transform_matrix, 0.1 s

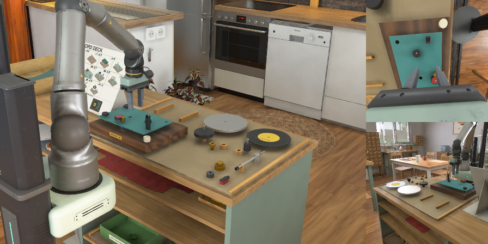R 484 197 149, 0 0 -100, -100 -2 0, 42. Base. Camera -681 -1052 784, 70 60 -38, 66 -75 1
matrix: 0.016 -1.000 0.001 0.484 -1.000 -0.016 -0.002 0.197 0.002 -0.001 -1.000 0.149; gripper: 0.042
base: 0.000 0.000 0.000

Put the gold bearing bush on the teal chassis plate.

matrix: 0.030 -1.000 0.000 0.502 -1.000 -0.030 -0.004 0.150 0.004 0.000 -1.000 0.155
